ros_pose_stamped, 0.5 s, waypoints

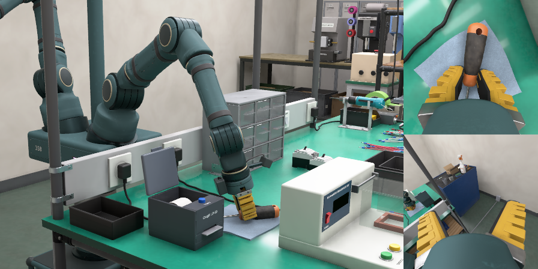R 412 -89 424, 65 69 -32, 72 -69 -4, 87. L 186 741 28, -24 16 -96, 65 76 -4, 22. Camera 1258 1426 517, -77 -60 -23, -61 79 1
right_pose: {position: {x: 0.4116, y: -0.0891, z: 0.4240}, orientation: {x: -0.753, y: -0.307, z: -0.529, w: 0.242}}
right_gripper: {position: 0.0870}
left_pose: {position: {x: 0.1857, y: 0.7407, z: 0.0284}, orientation: {x: -0.343, y: -0.928, z: -0.032, w: 0.143}}
left_gripper: {position: 0.0223}

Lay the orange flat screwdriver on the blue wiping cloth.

right_pose: {position: {x: 0.4115, y: -0.0892, z: 0.4240}, orientation: {x: -0.753, y: -0.307, z: -0.529, w: 0.242}}
left_pose: {position: {x: 0.1860, y: 0.7407, z: 0.0275}, orientation: {x: -0.343, y: -0.928, z: -0.032, w: 0.143}}
left_gripper: {position: 0.0583}
